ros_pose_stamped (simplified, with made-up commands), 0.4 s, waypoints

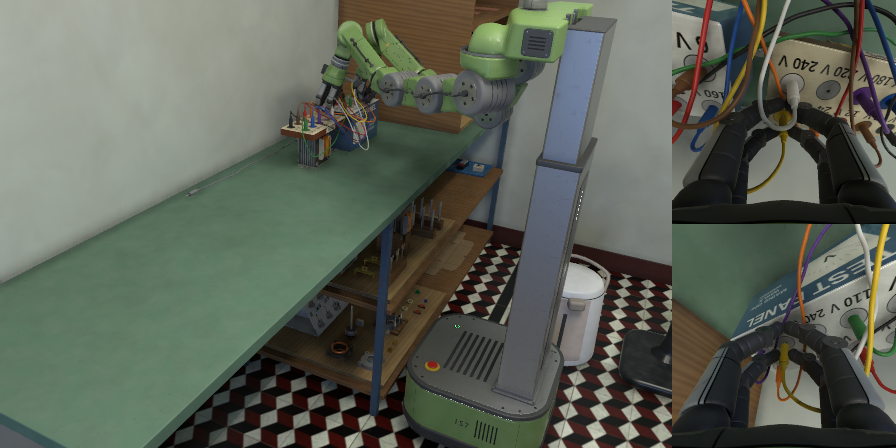R 641 -315 162, 24 -21 -95, 49 87 -7, 0, tips 18 -7 147, 18 7 147, -18 11 147, -18 -12 147. L 690 -103 166, 30 8 -95, -18 98 2, 0, tips 18 7 147, 18 -7 147, -18 -12 147, -18 11 147. Base. Camera -301 1700 742, 41 -80 -44, -88 -47 3
right_pose: {position: {x: 0.6413, y: -0.3153, z: 0.1617}, orientation: {x: 0.247, y: 0.955, z: -0.074, w: 0.146}}
right_gripper: {position: 0.0000}
right_thumb: {thumb_x: 0.0184, thumb_y: -0.0069, thumb_z: 0.1466}
right_index: {index_x: 0.0184, index_y: 0.0071, index_z: 0.1473}
right_middle: {middle_x: -0.0184, middle_y: 0.0114, middle_z: 0.1468}
right_ring: {ring_x: -0.0184, ring_y: -0.0117, ring_z: 0.1468}
left_pose: {position: {x: 0.6901, y: -0.1033, z: 0.1662}, orientation: {x: -0.089, y: 0.983, z: 0.026, w: 0.156}}
left_gripper: {position: 0.0000}
left_thumb: {thumb_x: 0.0183, thumb_y: 0.0069, thumb_z: 0.1471}
left_index: {index_x: 0.0184, index_y: -0.0070, index_z: 0.1466}
left_middle: {middle_x: -0.0184, middle_y: -0.0117, middle_z: 0.1470}
left_ring: {ring_x: -0.0184, ring_y: 0.0114, ring_z: 0.1470}
base: {forward: 0.0000, left: 0.0000, turn_left: 0.000}

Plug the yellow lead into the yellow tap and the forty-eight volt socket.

right_pose: {position: {x: 0.6418, y: -0.3156, z: 0.1586}, orientation: {x: 0.247, y: 0.956, z: -0.074, w: 0.141}}
right_gripper: {position: 0.0163}
right_thumb: {thumb_x: 0.0184, thumb_y: -0.0164, thumb_z: 0.1466}
right_index: {index_x: 0.0184, index_y: 0.0178, index_z: 0.1457}
right_middle: {middle_x: -0.0184, middle_y: 0.0160, middle_z: 0.1462}
right_ring: {ring_x: -0.0184, ring_y: -0.0156, ring_z: 0.1462}
left_pose: {position: {x: 0.6910, y: -0.1036, z: 0.1639}, orientation: {x: -0.089, y: 0.984, z: 0.027, w: 0.154}}
left_gripper: {position: 0.0185}
left_thumb: {thumb_x: 0.0182, thumb_y: 0.0181, thumb_z: 0.1461}
left_index: {index_x: 0.0184, index_y: -0.0178, index_z: 0.1466}
left_middle: {middle_x: -0.0184, middle_y: -0.0154, middle_z: 0.1464}
left_ring: {ring_x: -0.0184, ring_y: 0.0160, ring_z: 0.1463}
base: {forward: 0.0000, left: 0.0001, turn_left: 0.000}
